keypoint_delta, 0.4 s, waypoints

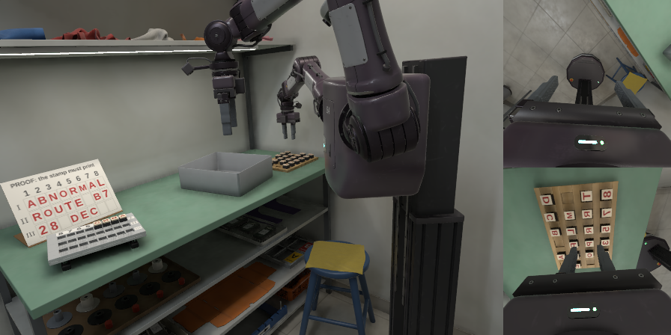R 163 330 1664, 2 100 0, 74 -2 -67, 38. L -64 125 831, 0 100 0, 5 0 100, 110. Base. Camera 469, -2 27 96, 100 8 0

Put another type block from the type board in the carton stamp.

R499505499500501499500501499 L498501499 B497498491
